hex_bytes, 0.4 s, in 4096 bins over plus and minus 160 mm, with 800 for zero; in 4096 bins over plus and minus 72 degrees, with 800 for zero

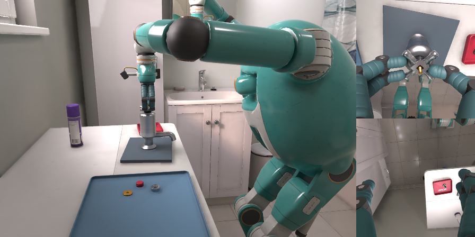R 82 45 1286, 0 100 0, 9 0 -100, 126, tips 0 -75 146, 12 74 147, -12 74 147. L -100 225 895, 0 100 1, -13 -1 99, 31, tips 0 26 130, 12 -21 131, -12 -23 131. Base. Camera 374, 0 28 96, 100 0 0

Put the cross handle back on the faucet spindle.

800800800800800800000800800800800800800800800800800800800800800800A7B80086380780078C808800798807800800800
